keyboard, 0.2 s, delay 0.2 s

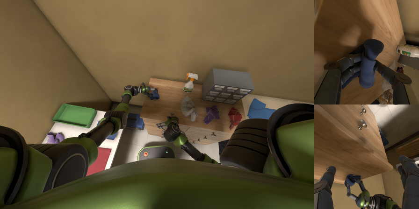R 63 776 263, -33 85 42, -75 3 -66, 126, tips 0 -75 145, 12 74 146, -12 74 147. L -24 821 537, 70 70 16, 68 -72 16, 15, tips 0 17 145, 12 -15 146, -12 -15 146. Base. Camera 1015, 0 89 46, 100 0 0

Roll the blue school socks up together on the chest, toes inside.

L> a6 r2 s2 k2 j8 z38 thumb 0 17 -1 index 0 -17 -1 middle 0 -17 -1
